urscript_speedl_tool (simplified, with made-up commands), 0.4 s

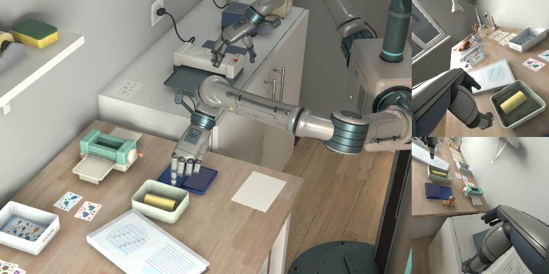R 102 1014 1816, 0 100 0, -96 0 -28, 93, tips 15 -10 122, 21 103 119, 4 105 123, -13 105 119, -28 101 98. L -48 1090 1370, -12 99 5, 41 0 91, 36, tips 15 -10 122, 15 -85 123, 6 -36 87, -8 -31 78, -18 -32 70. Camera 1233, 1 58 81, 100 -2 0

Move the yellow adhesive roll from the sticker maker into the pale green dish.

right: speedl(in_tool([0.000, 0.000, 0.000, 0.00, 0.00, 0.00]), a=5)
right: rq_move(0)
right: set_thumb([0.000, 0.000, 0.000])
right: set_index([0.000, 0.000, 0.000])
right: set_middle([0.000, 0.000, 0.000])
right: set_ring([0.000, 0.000, 0.000])
right: set_little([0.000, 0.000, 0.000])
left: speedl(in_tool([-0.005, 0.000, -0.011, 0.00, 0.00, 0.00]), a=5)
left: rq_move(157)
left: set_thumb([0.000, 0.000, 0.000])
left: set_index([0.000, 0.000, 0.000])
left: set_middle([0.000, 0.000, 0.000])
left: set_ring([0.000, 0.000, 0.000])
left: set_little([0.000, 0.000, 0.000])
